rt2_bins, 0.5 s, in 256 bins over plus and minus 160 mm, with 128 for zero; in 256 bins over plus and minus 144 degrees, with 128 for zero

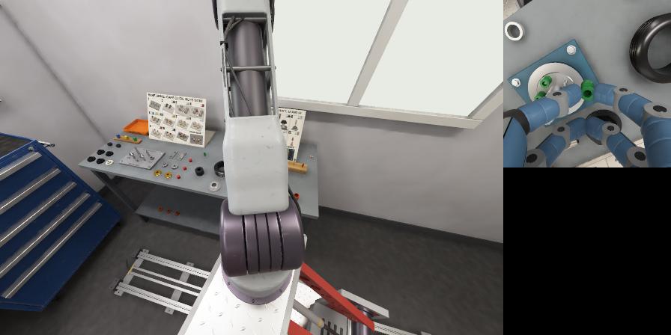R 440 -421 929, 1 -1 -100, 95 -31 1, 8, tips 18 -11 146, 18 13 146, -18 4 146, -18 -7 146. Base. Camera 160 117 1518, 28 -63 -72, -91 -41 0

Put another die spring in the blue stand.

0 75 98 118 128 128 124 255 128 128 128 128 128 128 128 128 128 128 128 128 128 128 128
